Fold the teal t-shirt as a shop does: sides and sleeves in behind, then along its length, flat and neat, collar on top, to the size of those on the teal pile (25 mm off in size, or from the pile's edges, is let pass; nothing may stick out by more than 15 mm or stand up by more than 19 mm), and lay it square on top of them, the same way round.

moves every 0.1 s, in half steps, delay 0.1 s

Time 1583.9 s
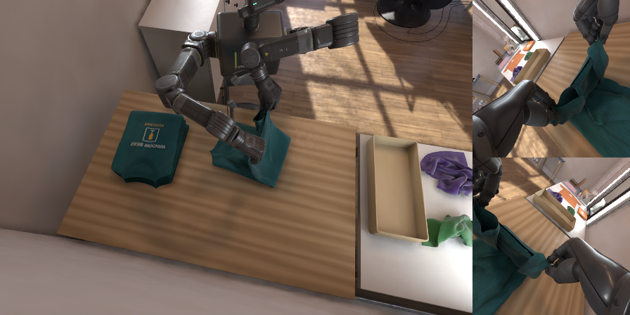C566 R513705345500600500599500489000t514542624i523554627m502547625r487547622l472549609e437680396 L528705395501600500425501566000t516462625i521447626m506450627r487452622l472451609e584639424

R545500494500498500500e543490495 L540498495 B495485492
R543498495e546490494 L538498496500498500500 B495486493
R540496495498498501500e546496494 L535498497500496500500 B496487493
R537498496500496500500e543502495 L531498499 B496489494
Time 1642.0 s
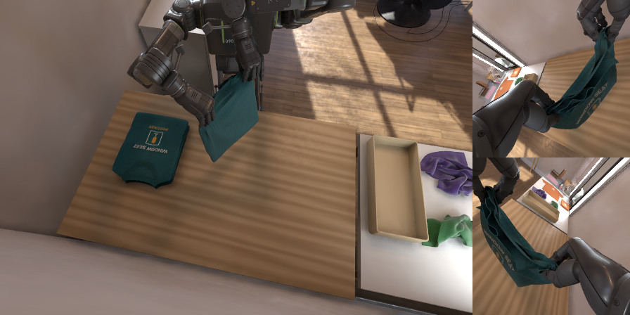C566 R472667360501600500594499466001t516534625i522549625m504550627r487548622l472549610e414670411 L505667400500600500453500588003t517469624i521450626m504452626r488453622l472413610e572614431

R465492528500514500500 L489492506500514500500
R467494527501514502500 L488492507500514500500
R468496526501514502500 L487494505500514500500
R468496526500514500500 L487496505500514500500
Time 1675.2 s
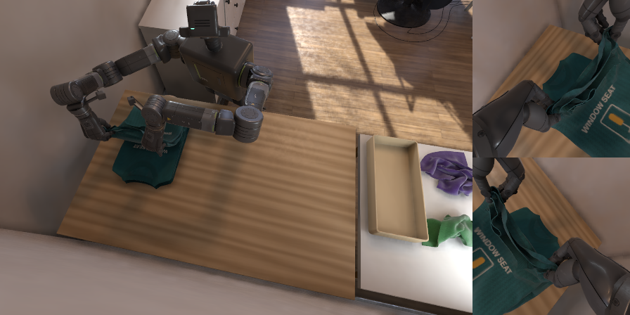C566 R368717373507593535520534408002t514533625i522549625m504551627r487549622l472549610e355707442 L419718363507593535553466578002t518469625i522450626m504453626r488453622l472413610e508673357

R501508488498500501500e499494498 L501508488
R500508487e498492501 L501510486498500501500
R499510485498500501500e501496497 L501512484
R501510484496500500500 L501510484496500500500
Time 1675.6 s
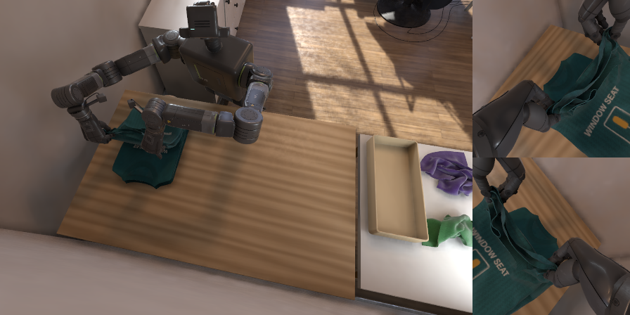C566 R368719371507594534520533408002t514533625i522549625m504551627r487549622l472549610e355707442 L418720361507594534554468578002t518469625i522450626m504453626r488453622l472413610e508675356

R501512484 L501512484
R501514484496500502500 L499516485498500501500
R501516484 L501518484498500501500
R499516485 L501516484
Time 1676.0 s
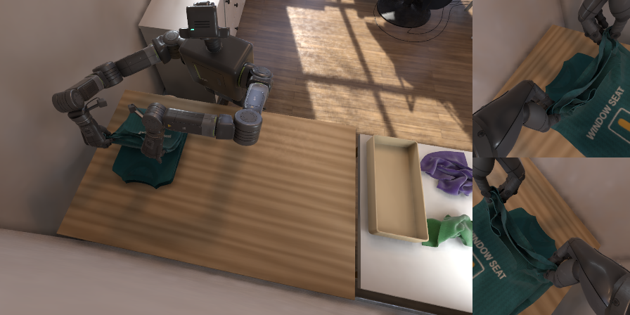C566 R367723367506595532520530407002t514533625i522549625m504551627r487549622l472549610e356708440 L417723356506594532554469579002t518469625i522450626m504453626r488453622l472413610e507677355

R499516485498500501500 L501514484498500501500
R500516487 L500516487
R501514488 L501514488498500501500
R501512488 L501512488
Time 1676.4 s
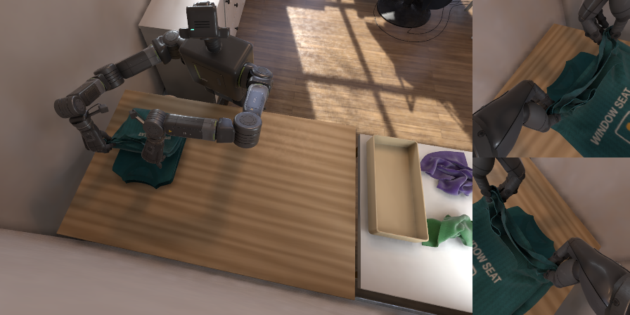C566 R367727364506595531520530407002t514533625i522549625m504551627r487549622l472549610e357709439 L417727353506595531554470579002t518469625i522450626m504453626r488453622l472413610e507679354

R500510491497500499500 L502510490498500501500
R502508495 L502510495
R502504499
L502500499
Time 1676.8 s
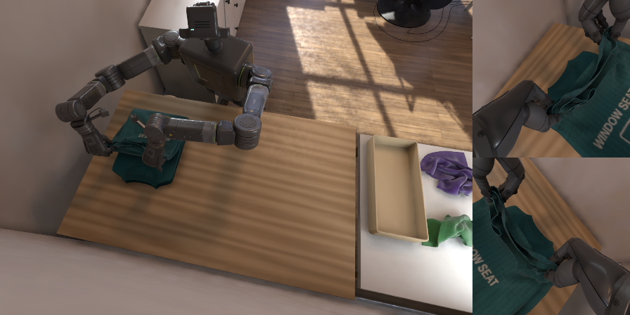C566 R366730361506595530520529406002t514533625i522549625m504551627r487549622l472549610e357710438 L417730351506595531554471579002t518469625i522450626m504453626r488453622l472413610e507681354

hold
hold
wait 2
L502496504
hold
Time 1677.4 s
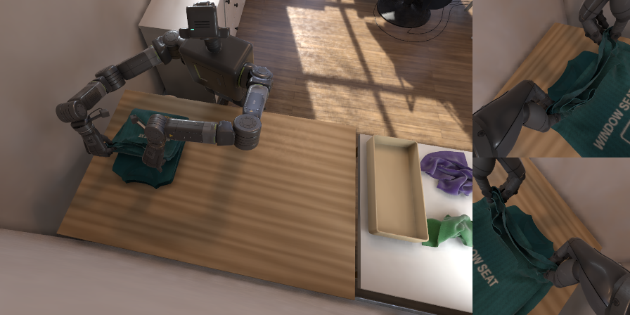C566 R366730361506595530520528406002t514533625i522549625m504551627r487549622l472549610e357711439 L417730351506595530554471579002t518469625i522450626m504453626r488453622l472413610e507681354

hold
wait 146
R502500499503500501500 L502502499502500499500
R501504497 L503506496
R501508493504500500500 L501510493504500498500
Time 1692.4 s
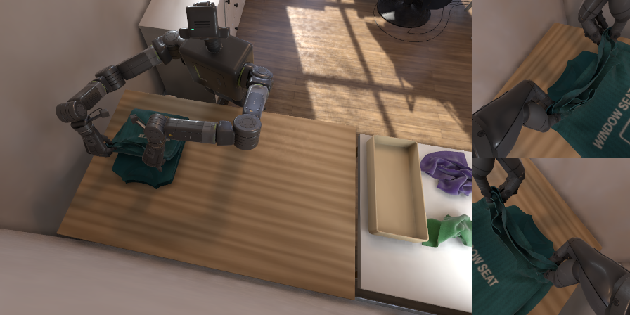C566 R366730361506595531520530407002t514533625i522549625m504551627r487549622l472549610e358710438 L417730351506595531554470579002t518469625i522450626m504453626r488453622l472413610e507681354

R501510493504500500500 L500510491504500500500
R501512493504500500500 L500512491506500499500
R500514491506500499500 L502514492506500499500
R502514490506500499500 L501514493506500499500
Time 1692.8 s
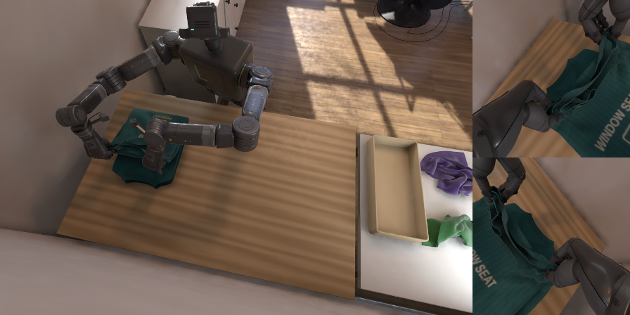C566 R366733360507594534520532407002t514533625i522549625m504551627r487549622l472549610e359710436 L416733349507594534554468578002t518469625i522450626m504453626r488453622l472413610e506683353

R502514490506502499500 L500514491506500499500
R500516491506502499500 L500516491508500498500
R501516493509500500500 L502516490508500498500
R501516493509500500500 L502516490509500500500
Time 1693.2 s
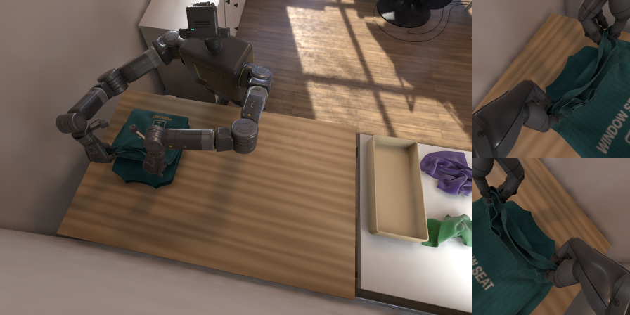C566 R366737357508592539520536409002t514533625i522549625m504551627r487549622l472549610e362710432 L416737347508592539553463576002t518469625i522450626m504453626r488453622l472413610e505686353

R501514493508500498500 L501516493509500500500
R500514496506500499500 L502514495506500499500e491508500
R503512496506500499500 L500512496506500499500
R501510497506500499500 L501510497
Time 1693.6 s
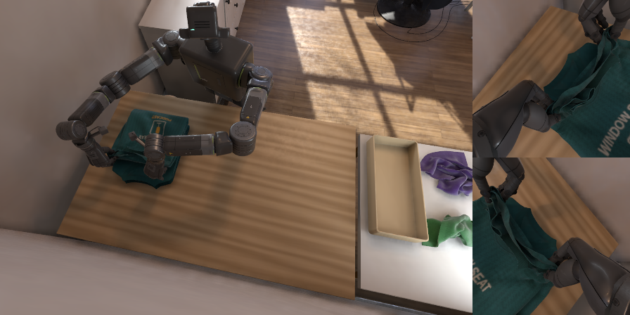C566 R365740356509589544520542412002t514533625i522549625m504551627r487549622l472549610e365710429 L416740345509589545553458574003t518469625i522450626m504453626r488453622l472413610e504689352

R501508497504500500500 L504510498504500498500
L504504498
hold
hold
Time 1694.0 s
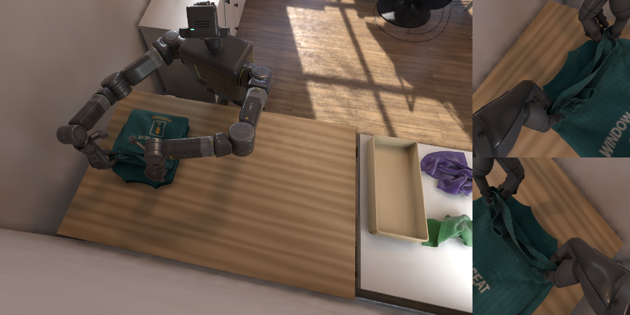C566 R365742355510588547521545413002t514533625i522549625m504551627r487549622l472549610e367709426 L416743345510588547552455572003t518469625i522450626m504453626r488453622l472413610e503691352

hold
hold
hold
hold
hold
hold
hold
hold
hold
hold
hold
hold
hold
hold
hold
hold
hold
hold
hold
hold
hold
hold
hold
hold
hold
hold
hold
hold
hold
hold
hold
hold
hold
hold
Lt502462482
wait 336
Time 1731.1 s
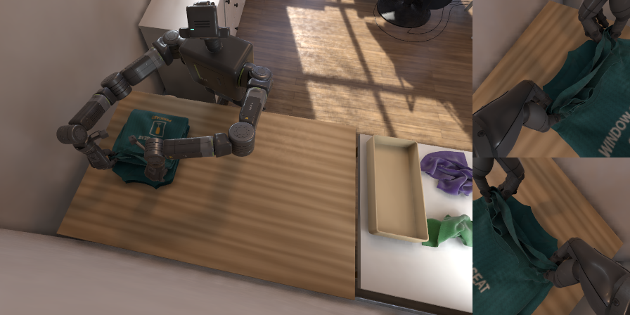C566 R365742355509588547521545413002t514533625i522549625m504551627r487549622l472549610e367709426 L416743345510588547552455572003t518469625i522450625m504453626r488453622l472413610e503691352

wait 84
R503498501504500498500t505537483i497481491m501489493r500500499l499501500 L500498500504500500500t501466485i497519491m501508495r499498500
R502500499506500499500t503519493i499497498m500502498r500508500l498509501 L501500497506500499500t499481493i499501499m500495498r499491501l500502500
R503500496506500499500t501495499i500517501m499516499r499518501l498519501 L501500497506500499500t498503499i499484500m499483501r498478501l501509501
R501500497504500500500t501485500i500524500m498520499r500519500l501526500 L501500497504500500500t497512500i499479501m498473502r498474501l501511499
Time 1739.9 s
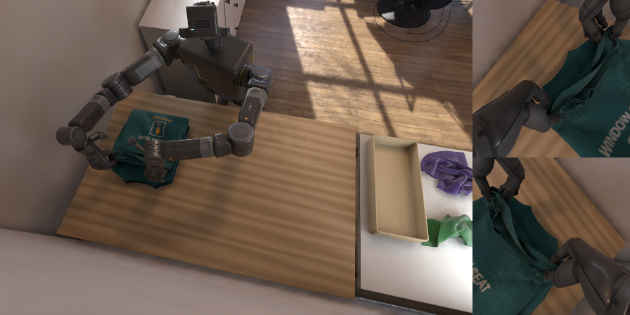C566 R365743355510586550521547414004t514534625i521551626m506554626r487553622l471554610e369708425 L416743344510586550552453571005t517467624i521447626m505448625r487449622l472415610e503691352

R502498499504500500500t500482500i499523499m499518499r501514499l502519499 L502498499504500500500t498517501i499481499m499479499r500485500
Ri499513499r501509499 Li500487499m500489499r502495499l500501497
R503496501t500496500i500504500r501507500 L501496502t500504500i500495499r502496499
Rm500501500r500504500 L500498500
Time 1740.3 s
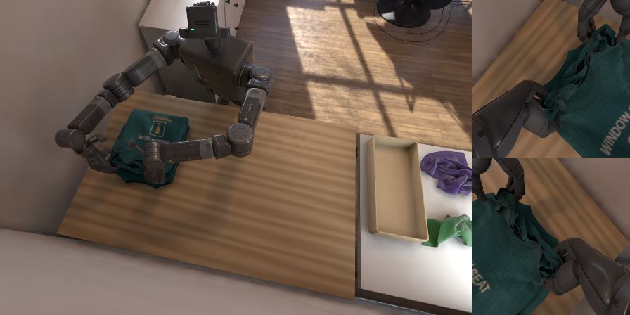C566 R365743354511585552521549416042t515518624i521575625m504574625r488572622l472577610e372706422 L416743344510585552552451570042t515482624i521426625m504425625r487429622l473424609e502692352

Rt500501500i500499500 Lt500499500
R501498502 L502498499
R502498499498500501500 L502496499498500501500
R502498499496500502500 L501496497
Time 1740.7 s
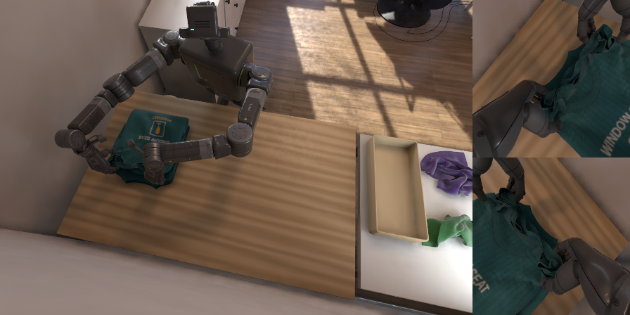C566 R365743354510585552521549415041t515519624i521575625m504575625r488575622l472577610e372706422 L416743344510585552552451570041t515481624i521425625m504425626r488425622l473423609e502692352

R501498497496500500500 L500498496496500500500
R500498496496500500500 L499498494494500501500
R501496493494500501500 L500498491494500501500
R500496491494500501500 L501498488494500501500
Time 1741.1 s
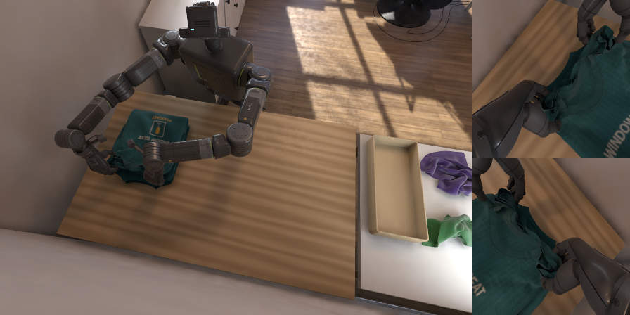C566 R365743352510586549521547414041t515519624i521575625m504575625r488575622l472577610e372706422 L415743342510587549552454571041t515481624i521425625m504425626r488425622l473423609e502692352

R500498491494500501500 L499498489494500501500
R501498488494500501500 L499498489494500501500
R499498489495500503500 L500498487494500501500
R499498489495500503500 L500498487495500503500
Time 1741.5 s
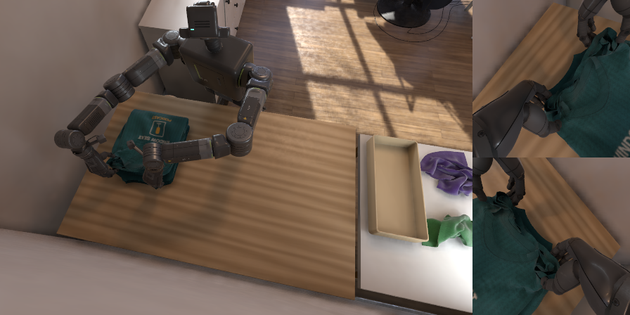C566 R364743349509589545520543412041t515519624i521575625m504575625r488575622l472577610e373705421 L415743339509589545553457573041t515481624i521425625m504425626r488425622l473423609e501692352

R499498489494500501500 L499498489495500503500
R502496490492500502500 L499498489494500501500
R500496491492500502500 L499498489491500500500
R498498492492500502500 L499496489490500503500
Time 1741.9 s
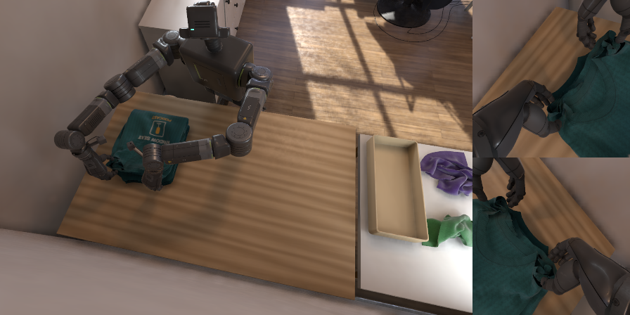C566 R363743346508591540520538410041t515519624i521575625m504575625r488575622l472577610e374705420 L414743336508591540553462576041t515481624i521425625m504425626r488425622l473423609e501691352

R500498491489500501500 L499496489490500503500
R502498490489500501500 L501498488492500502500
R499498489492500502500 L499498489491500500500
R499498489492500502500 L499498489489500501500
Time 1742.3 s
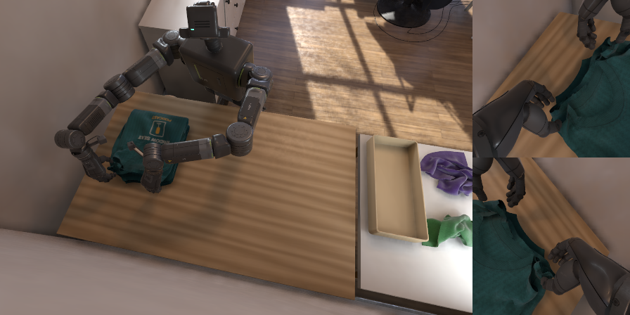C566 R363743343507594535520533408041t515519624i521575625m504575625r488575622l472577610e373706421 L414743333507593535554467578041t515481624i521425625m504425626r488425622l473423609e501691352

R501498488490500503500 L499498489490500503500
R499498489490500503500 L500498487492500502500e496494502
R499498489491500500500 L498496488492500502500
R499498489491500500500 L498496488492500502500
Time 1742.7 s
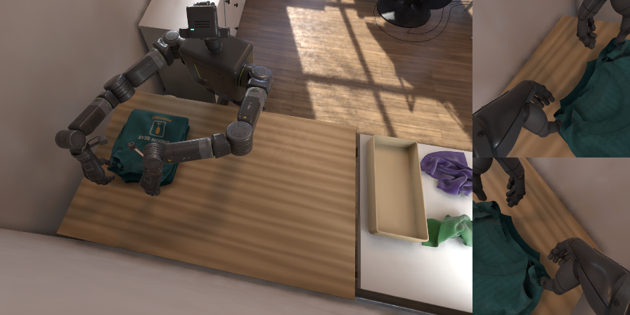C566 R362743340505596529519527406041t515519624i521575625m504575625r488575622l472577610e373706421 L413743330506596529554473580041t515481624i521425625m504425626r488425622l473423609e501690353

L499498494494500501500
hold
hold
hold
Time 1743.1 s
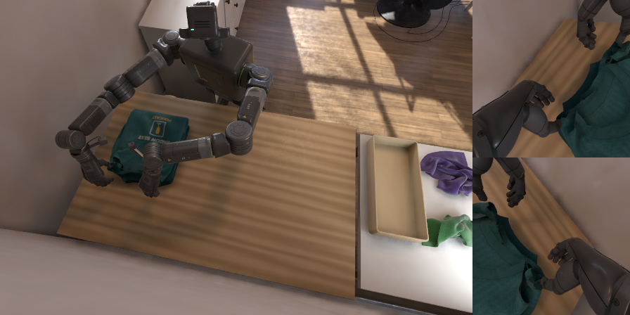C566 R362743338505596526519524405041t515519624i521575625m504575625r488575622l472577610e373707421 L412743328505597525554476580041t515481624i521425625m504425626r488425622l473423609e501689353

L503498501
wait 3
R501498497496500502500 L501498497496500502500
R500498491492500502500 L500498491494500501500
R499496489490500503500 L500498487492500502500
R498496488489500501500 L497496486489500501500
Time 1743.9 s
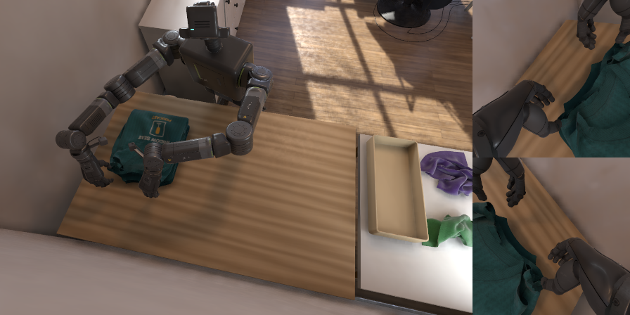C566 R362743337504597522519521404041t515519624i521575625m504575625r488575622l472577610e372708422 L412743326505597523554478581041t515481624i521425625m504425626r488425622l473423609e501689353

R500496487488500502500 L497496486488500502500
R501496488486500503500 L498494488486500503500
R501496493486500503500 L500494491486500503500
R500492496488500502500 L502492495487500505500
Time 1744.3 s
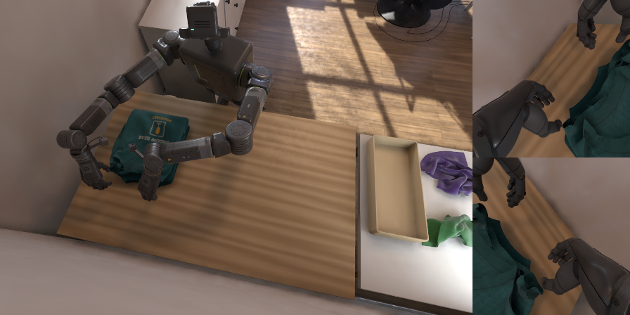C566 R361743333503599514519514403041t515519624i521575625m504575625r488575622l472577610e371709423 L411743323503599515555486583041t515481624i521425625m504425626r488425622l473423609e502689353

R501480497490500503500 L503482496490500503500
R502470499492500502500 L501470497492500502500
R503462501 L500462500
R502460504 L502460504
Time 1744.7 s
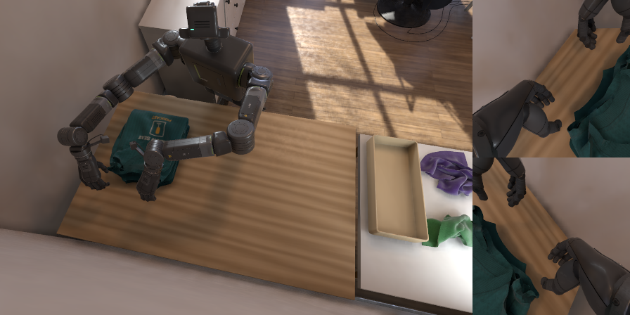C566 R361740332501600507519506402041t515519624i521575625m504575625r488575622l472577610e369710425 L411740321501600507555494583041t515481624i521425625m504425626r488425622l473423609e503687353

R504460507 L503462505
R503466510502500499500e501474497 L503466510502500499500e495480507
R503470514504500500500 L503470514504500498500
R504470516 L504470516504500498500
